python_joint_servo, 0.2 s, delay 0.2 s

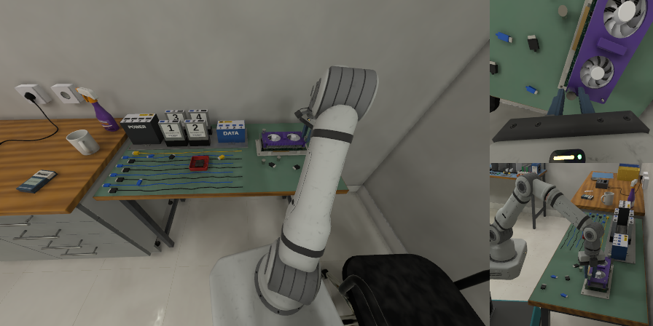R joints 33 32 84 0 64 45, 559 -321 93, 0 0 -100, 98 21 0, 26. Torso joints 408. Camera 2 131 590, 67 -17 -72, -24 -97 0
arm.servo_j([0.573, 0.562, 1.470, 0.001, 1.109, 0.788])
arm.gripper.move(0.026)
torso.move(0.408)

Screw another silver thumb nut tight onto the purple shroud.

arm.servo_j([0.573, 0.563, 1.466, 0.002, 1.112, -0.124])
